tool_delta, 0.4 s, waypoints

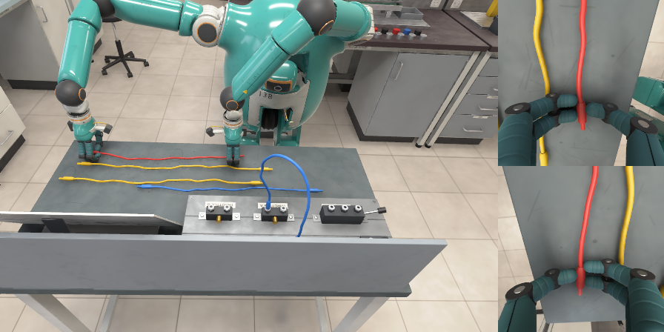R -473 705 726, -1 100 1, -2 1 -100, 8, tips 0 -14 130, 12 11 131, -12 12 131. L -18 705 732, 2 100 0, -2 0 100, 9, tips 0 15 129, 12 -13 130, -12 -12 131. Base. Camera 704, 3 71 70, 100 -5 0

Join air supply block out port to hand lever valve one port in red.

R500500503500500500492t500516489i500486492m500486492 L500501503500500500498t500501500i500506500m500500500 B500500500
